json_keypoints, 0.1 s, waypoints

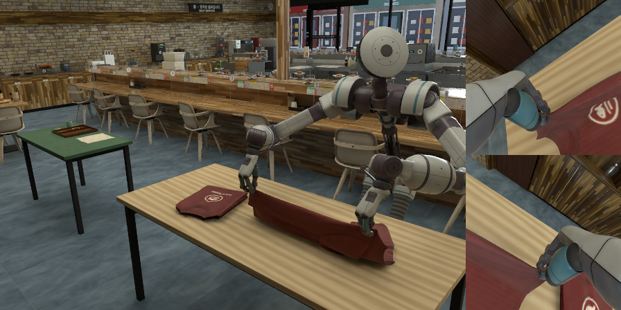R 744 -306 176, -21 1 -98, 98 -1 -21, 0, tips 22 47 153, 31 64 155, 7 63 154. L 748 293 175, -21 0 -98, -98 2 21, 0, tips 21 -45 154, 30 -63 155, 7 -62 154. Base. Camera 2020 899 909, -66 -69 -30, -71 70 -4
{"right": {"points": [769.2, -307.6, 293.4, 734.1, -306.4, 178.2, 753.6, -306.5, 174.0], "thumb": [21.6, 46.7, 153.3], "index": [30.6, 64.0, 155.0], "middle": [7.2, 62.8, 153.8]}, "left": {"points": [772.8, 292.3, 292.4, 738.1, 292.9, 177.1, 757.7, 292.5, 173.0], "thumb": [20.9, -44.5, 154.1], "index": [30.4, -63.5, 155.2], "middle": [7.2, -62.3, 154.0]}, "base": [0.0, 0.0, 0.000]}

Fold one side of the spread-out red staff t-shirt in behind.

{"right": {"points": [774.8, -307.3, 284.0, 747.4, -306.5, 166.7, 767.2, -306.7, 163.8], "thumb": [25.7, 84.1, 136.5], "index": [28.1, 38.5, 142.4], "middle": [7.1, 51.6, 147.7]}, "left": {"points": [781.4, 292.5, 282.3, 751.7, 292.8, 165.6, 771.4, 292.4, 162.3], "thumb": [25.7, -85.7, 135.1], "index": [27.9, -35.1, 141.4], "middle": [7.1, -50.7, 147.7]}, "base": [-0.6, 0.0, 0.000]}
